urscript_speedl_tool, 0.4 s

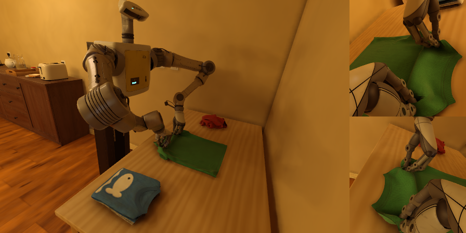R -45 522 794, -18 98 8, 71 7 70, 0, tips 18 49 132, 26 62 136, 6 60 136, -11 54 132. L 40 523 962, -18 98 9, -35 -15 92, 0, tips 18 -48 133, 25 -60 136, 6 -57 135, -11 -52 132. Base. Camera 1313, 3 39 92, 100 -8 0

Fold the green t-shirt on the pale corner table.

speedl(in_tool([0.033, -0.017, 0.017, -0.04, -0.09, 0.08]), a=5) # right
rq_move(255) # right
set_thumb([0.000, 0.000, 0.000]) # right
set_index([0.000, 0.000, 0.000]) # right
set_middle([0.000, 0.000, 0.000]) # right
set_ring([0.000, 0.000, 0.000]) # right
speedl(in_tool([0.022, 0.032, 0.016, 0.08, -0.06, -0.11]), a=5) # left
rq_move(255) # left
set_thumb([0.000, 0.000, 0.000]) # left
set_index([0.000, 0.000, 0.000]) # left
set_middle([0.000, 0.000, 0.000]) # left
set_ring([0.000, 0.000, 0.000]) # left
set_base([0.000, 0.000, 0.000])
